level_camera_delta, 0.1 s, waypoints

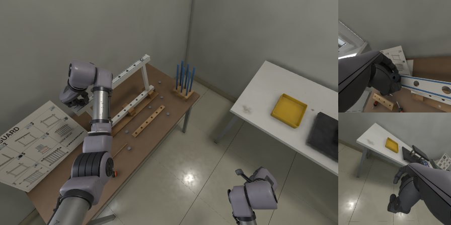R 366 718 76, 0 100 0, 86 0 52, 17, tips 15 24 109, 23 69 110, 5 44 74, -11 40 66, -27 37 60. L -397 562 383, 1 100 1, 100 -1 1, 26, tips 15 -27 124, 22 -67 126, 5 -68 124, -11 -40 63, -27 -38 57. Base. Head -6 60. Camera 923, 0 87 50, 100 0 0

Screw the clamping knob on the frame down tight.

R500500501500501499501t500500500i500499500m500500500r500500500l500500500 L501500500500577501486t504474491i499518494m500510496r500499496l500500497 B500500500 E501500
